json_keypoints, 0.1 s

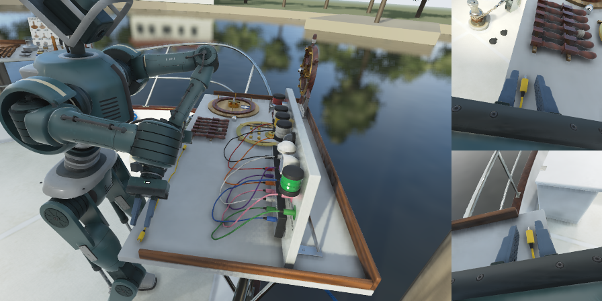R 260 -242 935, -1 -81 -59, -100 0 1, 27. L 263 235 935, 0 81 -59, 100 0 -1, 27. Base. Camera 516 -734 1494, -6 85 -52, 99 10 6
{"right": {"points": [260.6, -144.7, 1005.1, 283.2, -242.0, 934.6, 235.9, -241.8, 935.0]}, "left": {"points": [263.0, 138.3, 1006.0, 286.3, 235.0, 934.8, 238.9, 235.0, 935.1]}, "base": [0.0, 0.0, 0.000]}

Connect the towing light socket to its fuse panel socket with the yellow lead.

{"right": {"points": [261.5, -146.9, 985.2, 284.2, -244.2, 914.7, 236.8, -244.0, 915.1]}, "left": {"points": [263.8, 142.6, 986.0, 288.1, 239.0, 914.8, 240.7, 239.5, 915.1]}, "base": [0.2, 0.0, 0.000]}
